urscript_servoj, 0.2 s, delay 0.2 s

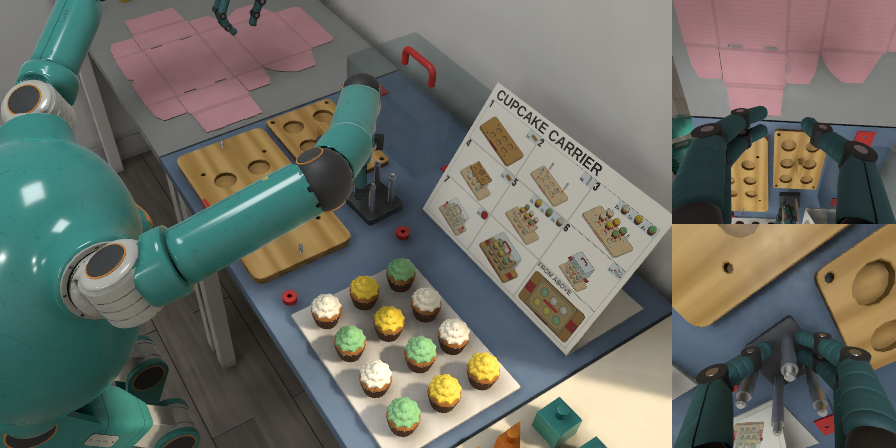R joints 132 42 -102 71 116 -77 -10, 598 -68 54, -1 1 -100, 49 87 1, 25, tips 0 -21 145, 12 20 146, -12 20 146. L joints 134 79 -92 66 -72 102 16, 577 399 201, -1 0 -100, 100 0 -1, 37, tips 0 28 146, 12 -26 147, -12 -26 147. Torso joints 380. Base. Camera 27 -941 1044, 35 59 -73, 86 -52 -1
servoj([2.2965, 0.7411, -1.7863, 1.2436, 2.0178, -1.3463, -0.1680]) # right
rq_move(205) # right
set_thumb([0.000, -0.021, 0.145]) # right
set_index([0.012, 0.020, 0.146]) # right
set_middle([-0.012, 0.020, 0.146]) # right
servoj([2.3312, 1.3742, -1.6096, 1.1574, -1.2568, 1.7844, 0.2848]) # left
rq_move(181) # left
set_thumb([0.000, 0.028, 0.146]) # left
set_index([0.012, -0.026, 0.147]) # left
set_middle([-0.012, -0.026, 0.147]) # left
set_torso([0.380])
set_base([0.000, 0.000, 0.0000])

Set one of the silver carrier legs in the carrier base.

rq_move(230) # right
set_thumb([0.000, -0.015, 0.145]) # right
set_index([0.012, 0.015, 0.146]) # right
set_middle([-0.012, 0.015, 0.146]) # right
